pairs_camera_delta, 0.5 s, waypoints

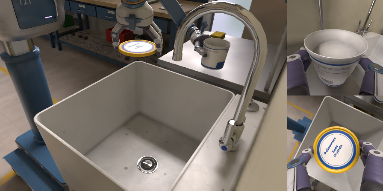R -19 -144 609, 3 53 85, 99 9 -9, 108, tips 0 -61 147, 12 65 148, -12 65 148. L 310 -189 898, 41 69 -60, -90 23 -36, 96, tips 0 57 146, 12 -56 147, -12 -56 147. Camera 1297, 1 -82 -57

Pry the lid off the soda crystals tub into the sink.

R: position x=-1 y=+0 z=+0 rotation rx=+0.1 ry=+0.0 rz=+0.1 grip=-15 thumb thumb_x=+0 thumb_y=+36 thumb_z=-1 index index_x=+0 index_y=-28 index_z=+3 middle middle_x=+0 middle_y=-29 middle_z=+3 | L: position x=+27 y=+8 z=+31 rotation rx=+0.3 ry=-1.7 rz=-1.0 grip=-15 thumb thumb_x=+0 thumb_y=-39 thumb_z=-4 index index_x=+0 index_y=+32 index_z=-2 middle middle_x=+0 middle_y=+31 middle_z=-1
